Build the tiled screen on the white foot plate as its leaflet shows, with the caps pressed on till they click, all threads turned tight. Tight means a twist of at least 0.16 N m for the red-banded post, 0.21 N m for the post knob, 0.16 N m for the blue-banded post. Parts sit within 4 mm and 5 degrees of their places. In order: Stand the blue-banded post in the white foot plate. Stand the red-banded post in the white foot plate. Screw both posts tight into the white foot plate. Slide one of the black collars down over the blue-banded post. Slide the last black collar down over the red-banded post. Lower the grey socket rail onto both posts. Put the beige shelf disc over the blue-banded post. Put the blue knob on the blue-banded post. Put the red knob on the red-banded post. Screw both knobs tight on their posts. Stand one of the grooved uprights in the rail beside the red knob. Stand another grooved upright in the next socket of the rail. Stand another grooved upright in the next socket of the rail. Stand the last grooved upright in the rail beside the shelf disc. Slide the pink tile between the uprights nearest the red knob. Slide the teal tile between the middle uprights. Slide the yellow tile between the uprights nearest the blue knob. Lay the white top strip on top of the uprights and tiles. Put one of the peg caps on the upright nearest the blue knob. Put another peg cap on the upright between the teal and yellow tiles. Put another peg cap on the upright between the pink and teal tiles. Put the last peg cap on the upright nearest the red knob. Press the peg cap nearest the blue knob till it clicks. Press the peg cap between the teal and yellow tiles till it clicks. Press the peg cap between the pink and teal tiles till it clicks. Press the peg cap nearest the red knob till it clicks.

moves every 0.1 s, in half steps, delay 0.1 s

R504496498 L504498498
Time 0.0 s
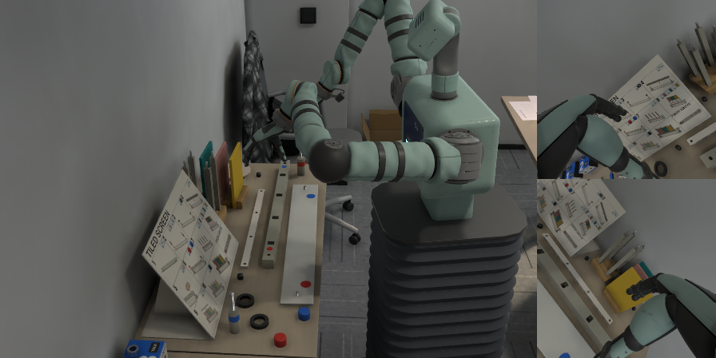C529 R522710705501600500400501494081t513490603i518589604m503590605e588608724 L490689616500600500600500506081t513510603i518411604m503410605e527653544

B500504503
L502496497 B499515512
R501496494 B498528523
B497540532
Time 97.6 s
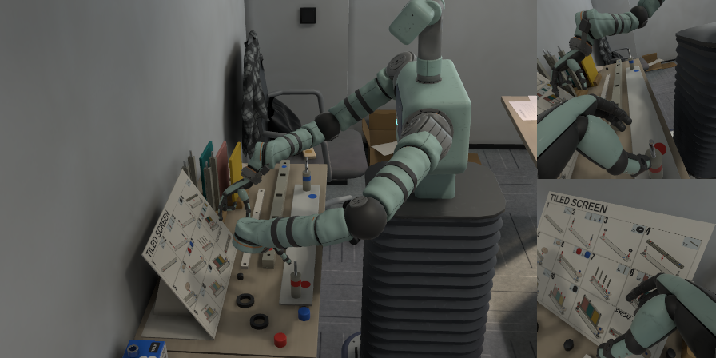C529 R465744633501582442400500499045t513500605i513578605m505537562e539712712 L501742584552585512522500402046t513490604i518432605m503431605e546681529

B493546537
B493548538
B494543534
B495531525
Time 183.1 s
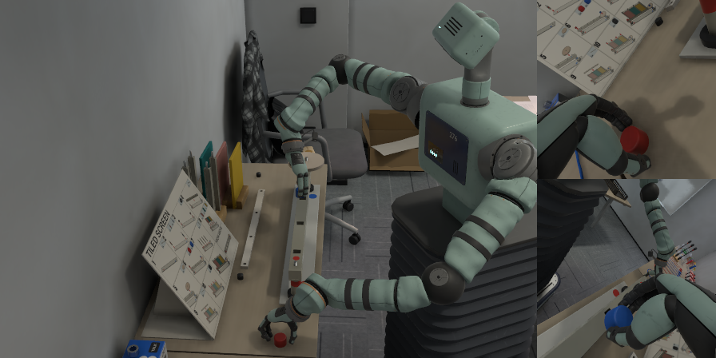C529 R515732647500600499516499401025t513519604i518557605m503557605e552668725 L496777543500600500594500465045t513490604i518432605m504432605e585713513

Li500505500
Lt500496500i500505500m500504500
Lt500496500i500506500m500504500
Li500506500m500504500
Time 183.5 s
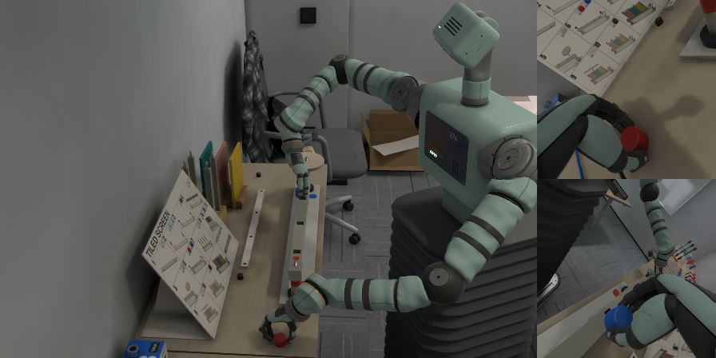C529 R515733647500600499516499401025t513519604i518557605m503557605e552668725 L496777543500600500594500465034t513484604i518438606m504437605e585713513

Lt500497500i500506500m500504500
Lt500497500m500504500
Rt502516496 Lt500501500i499500499m500504500
Lm500504500
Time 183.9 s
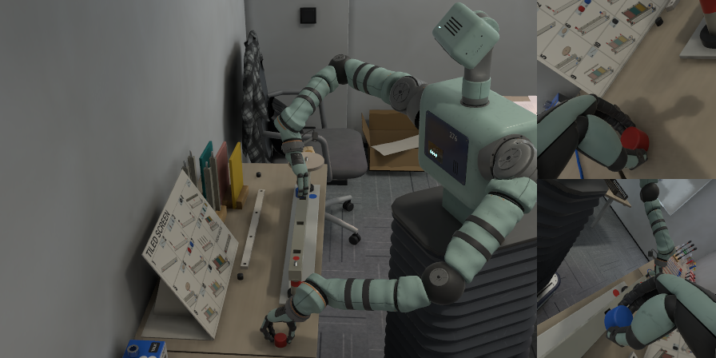C529 R515733647500600499516499401025t513519604i518557605m503557605e552668725 L496777544500600500594500465028t513483604i518443606m504442605e585713513

Lt500496500i500504499m499500500
Lt501487497i500509498m500501499
Lt501483497i500511498m500502499
Lm500504499
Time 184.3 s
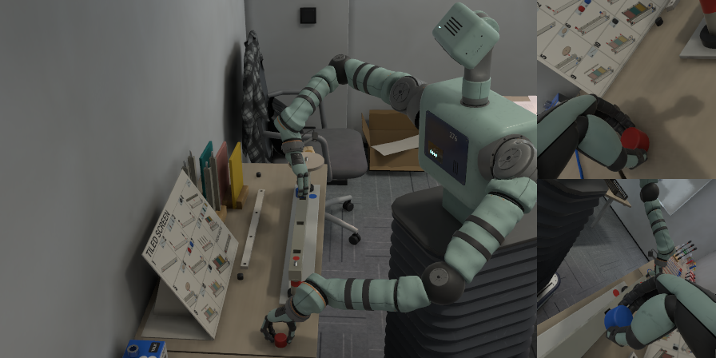C529 R515733647500600499516499401025t513519604i518557605m503557605e552668725 L496777543500600500594500465026t513482604i518444605m503443605e585713513

L503496499i499511498
L503484499i499512497m500505499
L503468499t501485496
L503456499i499512496
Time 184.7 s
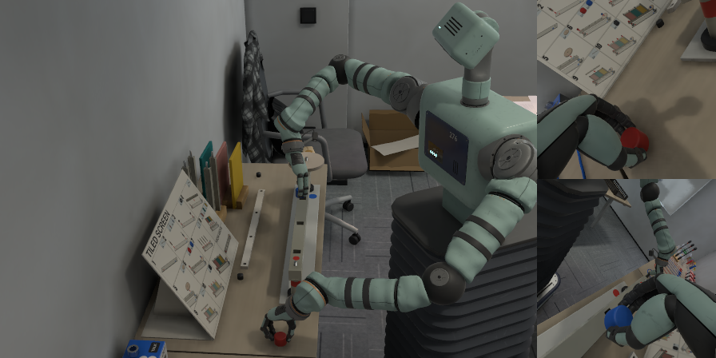C529 R515733647500600499516499401025t513519604i518557605m503557605e552668725 L496775544500600500594500465025t513481605i518444606m503443605e585713513

L501452498t502484496
L503456499t502483496m501505498
L503466499
L503480499t502482495i500512496
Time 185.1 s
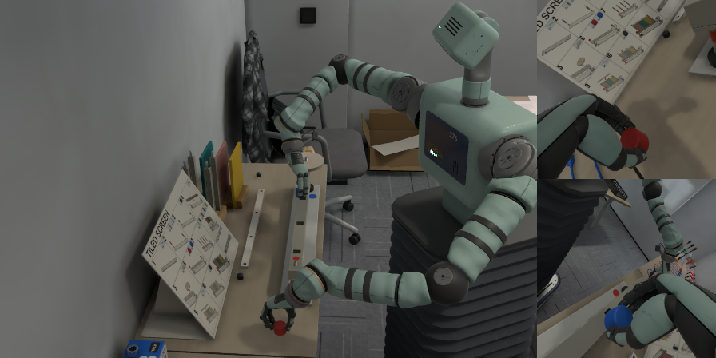C529 R515733647500600499516499401025t513519604i518557605m503557605e552668725 L496766543500600499594500465025t513481605i518445606m504443605e585710509

hold
Li499513496m500505498
hold
R504498498 Lt502481495
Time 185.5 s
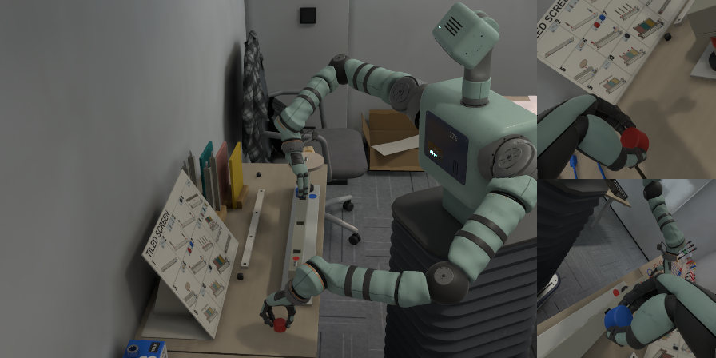C529 R515733647500600499516499401025t513519604i518557605m503557605e552668725 L496764544500600500594500465025t513481604i518445605m504443605e585709508

L503500499t502480494i499514495
R503498499e497500498 Le498490508
Re498496496 Le497482512
R503498499e496494495 Le498478518
